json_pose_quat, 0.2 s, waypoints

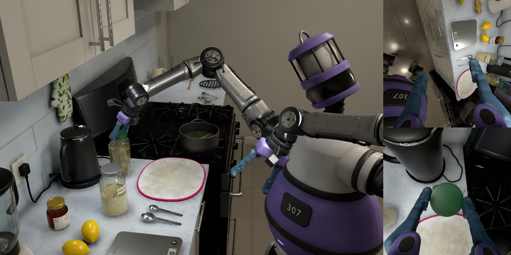R 453 -686 194, 23 -45 -87, -89 -45 0, 66. L 370 -15 280, 37 -32 -87, 67 -55 50, 90. Camera 1011 585 828, -54 -74 -41, -81 59 0
{"right": {"position": [0.453, -0.686, 0.194], "rotation": [0.136, 0.822, -0.506, 0.221], "gripper": 0.066}, "left": {"position": [0.370, -0.015, 0.280], "rotation": [0.234, 0.875, 0.411, 0.104], "gripper": 0.090}}

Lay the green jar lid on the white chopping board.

{"right": {"position": [0.453, -0.686, 0.192], "rotation": [0.136, 0.823, -0.506, 0.219], "gripper": 0.056}}
